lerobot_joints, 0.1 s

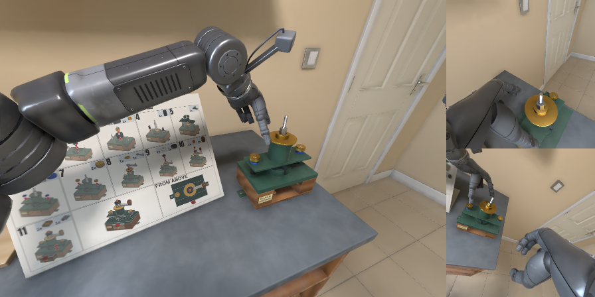R joints 160 62 -85 100 -77 109 -140, 403 -322 303, 0 0 -100, 100 1 0, 36, tips 15 21 124, 23 72 125, 6 72 126, -10 40 66, -21 39 60. L joints 130 10 -88 71 94 -63 65, 605 -113 191, -8 -44 -90, -98 17 0, 96, tips 16 11 123, 23 -104 125, 6 -103 125, -10 -40 66, -21 -39 59. Torso joints 133. Base. Head 0 17. Camera 216 -2 367, 86 0 -52, 0 -100 0
{"right_j1.pos": 159.5, "right_j2.pos": 62.0, "right_j3.pos": -85.0, "right_j4.pos": 99.5, "right_j5.pos": -77.3, "right_j6.pos": 109.3, "right_j7.pos": -140.3, "right_grip.pos": 37, "right_thumb_x.pos": 14.9, "right_thumb_y.pos": 21.5, "right_thumb_z.pos": 124.2, "right_index_x.pos": 23.4, "right_index_y.pos": 72.0, "right_index_z.pos": 125.0, "right_middle_x.pos": 6.1, "right_middle_y.pos": 72.3, "right_middle_z.pos": 125.8, "right_ring_x.pos": -10.0, "right_ring_y.pos": 40.5, "right_ring_z.pos": 65.9, "right_little_x.pos": -21.4, "right_little_y.pos": 39.0, "right_little_z.pos": 59.8, "left_j1.pos": 129.8, "left_j2.pos": 9.9, "left_j3.pos": -87.7, "left_j4.pos": 70.7, "left_j5.pos": 94.0, "left_j6.pos": -63.4, "left_j7.pos": 65.3, "left_grip.pos": 100, "left_thumb_x.pos": 15.9, "left_thumb_y.pos": 11.0, "left_thumb_z.pos": 123.3, "left_index_x.pos": 23.1, "left_index_y.pos": -103.5, "left_index_z.pos": 125.0, "left_middle_x.pos": 6.1, "left_middle_y.pos": -102.7, "left_middle_z.pos": 125.2, "left_ring_x.pos": -9.6, "left_ring_y.pos": -40.2, "left_ring_z.pos": 65.8, "left_little_x.pos": -21.5, "left_little_y.pos": -39.2, "left_little_z.pos": 59.2, "t1.pos": 133.3, "forward.pos": 0.0, "left.pos": 0.0, "turn_left.pos": 0.0, "pan.pos": -0.1, "tilt.pos": 17.0}

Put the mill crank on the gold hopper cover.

{"right_j1.pos": 159.5, "right_j2.pos": 62.0, "right_j3.pos": -85.0, "right_j4.pos": 99.5, "right_j5.pos": -77.3, "right_j6.pos": 109.3, "right_j7.pos": -140.3, "right_grip.pos": 37, "right_thumb_x.pos": 14.7, "right_thumb_y.pos": 21.8, "right_thumb_z.pos": 124.4, "right_index_x.pos": 23.4, "right_index_y.pos": 72.1, "right_index_z.pos": 125.0, "right_middle_x.pos": 6.1, "right_middle_y.pos": 72.2, "right_middle_z.pos": 125.8, "right_ring_x.pos": -10.1, "right_ring_y.pos": 40.5, "right_ring_z.pos": 65.2, "right_little_x.pos": -20.6, "right_little_y.pos": 38.8, "right_little_z.pos": 59.9, "left_j1.pos": 129.8, "left_j2.pos": 9.9, "left_j3.pos": -87.7, "left_j4.pos": 70.7, "left_j5.pos": 94.0, "left_j6.pos": -63.4, "left_j7.pos": 65.3, "left_grip.pos": 100, "left_thumb_x.pos": 15.4, "left_thumb_y.pos": 12.6, "left_thumb_z.pos": 122.6, "left_index_x.pos": 23.9, "left_index_y.pos": -106.2, "left_index_z.pos": 123.9, "left_middle_x.pos": 6.7, "left_middle_y.pos": -106.2, "left_middle_z.pos": 125.2, "left_ring_x.pos": -9.6, "left_ring_y.pos": -40.1, "left_ring_z.pos": 65.9, "left_little_x.pos": -21.3, "left_little_y.pos": -39.3, "left_little_z.pos": 59.2, "t1.pos": 133.3, "forward.pos": -0.1, "left.pos": 0.1, "turn_left.pos": 0.0, "pan.pos": 0.0, "tilt.pos": 17.2}
